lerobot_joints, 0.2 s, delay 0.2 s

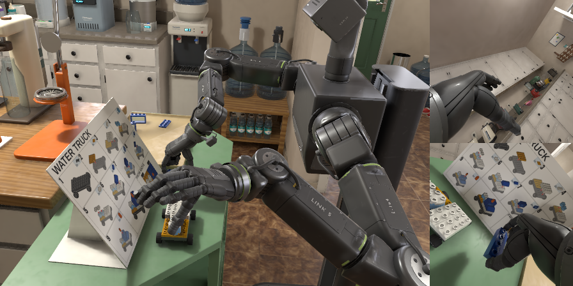R joints 94 19 -101 115 52 -78 92, 464 36 99, -1 -1 -100, 98 19 -1, 41, tips 13 2 104, 13 76 105, 5 37 60, -9 34 54, -18 33 48. L joints -35 62 55 139 0 -67 63, 420 519 337, 66 56 -50, -38 -33 -87, 81, tips 13 10 103, 18 -89 104, 3 -90 105, -11 -90 102, -24 -88 86. Torso joints 719. Base. Camera 328 950 690, 3 -88 -47, -100 -6 4
{"right_j1.pos": 93.7, "right_j2.pos": 18.9, "right_j3.pos": -101.3, "right_j4.pos": 114.7, "right_j5.pos": 51.9, "right_j6.pos": -78.4, "right_j7.pos": 91.8, "right_grip.pos": 51, "right_thumb_x.pos": 13.1, "right_thumb_y.pos": 2.3, "right_thumb_z.pos": 104.4, "right_index_x.pos": 12.6, "right_index_y.pos": 76.1, "right_index_z.pos": 105.2, "right_middle_x.pos": 5.2, "right_middle_y.pos": 36.7, "right_middle_z.pos": 60.4, "right_ring_x.pos": -8.5, "right_ring_y.pos": 33.9, "right_ring_z.pos": 53.6, "right_little_x.pos": -17.7, "right_little_y.pos": 32.7, "right_little_z.pos": 48.3, "left_j1.pos": -34.9, "left_j2.pos": 62.3, "left_j3.pos": 55.0, "left_j4.pos": 138.8, "left_j5.pos": 0.5, "left_j6.pos": -67.5, "left_j7.pos": 63.2, "left_grip.pos": 100, "left_thumb_x.pos": 12.7, "left_thumb_y.pos": 10.3, "left_thumb_z.pos": 103.3, "left_index_x.pos": 17.7, "left_index_y.pos": -89.0, "left_index_z.pos": 104.3, "left_middle_x.pos": 3.3, "left_middle_y.pos": -89.5, "left_middle_z.pos": 105.2, "left_ring_x.pos": -10.5, "left_ring_y.pos": -90.1, "left_ring_z.pos": 102.1, "left_little_x.pos": -23.7, "left_little_y.pos": -87.9, "left_little_z.pos": 85.7, "t1.pos": 718.8, "forward.pos": 0.0, "left.pos": 0.0, "turn_left.pos": 0.0}

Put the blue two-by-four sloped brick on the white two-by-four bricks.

{"right_j1.pos": 101.2, "right_j2.pos": -2.0, "right_j3.pos": -106.6, "right_j4.pos": 101.6, "right_j5.pos": 61.2, "right_j6.pos": -80.5, "right_j7.pos": 107.8, "right_grip.pos": 48, "right_thumb_x.pos": 13.2, "right_thumb_y.pos": 3.5, "right_thumb_z.pos": 104.4, "right_index_x.pos": 12.6, "right_index_y.pos": 73.8, "right_index_z.pos": 105.4, "right_middle_x.pos": 5.1, "right_middle_y.pos": 36.7, "right_middle_z.pos": 60.4, "right_ring_x.pos": -8.6, "right_ring_y.pos": 34.0, "right_ring_z.pos": 54.4, "right_little_x.pos": -18.1, "right_little_y.pos": 32.7, "right_little_z.pos": 49.1, "left_j1.pos": -34.8, "left_j2.pos": 62.6, "left_j3.pos": 55.2, "left_j4.pos": 139.0, "left_j5.pos": 0.8, "left_j6.pos": -67.8, "left_j7.pos": 63.1, "left_grip.pos": 100, "left_thumb_x.pos": 12.6, "left_thumb_y.pos": 10.3, "left_thumb_z.pos": 103.3, "left_index_x.pos": 17.8, "left_index_y.pos": -89.0, "left_index_z.pos": 104.3, "left_middle_x.pos": 3.3, "left_middle_y.pos": -89.5, "left_middle_z.pos": 105.3, "left_ring_x.pos": -10.6, "left_ring_y.pos": -90.1, "left_ring_z.pos": 102.1, "left_little_x.pos": -23.7, "left_little_y.pos": -87.8, "left_little_z.pos": 85.8, "t1.pos": 717.6, "forward.pos": 0.0, "left.pos": 0.2, "turn_left.pos": 0.0}
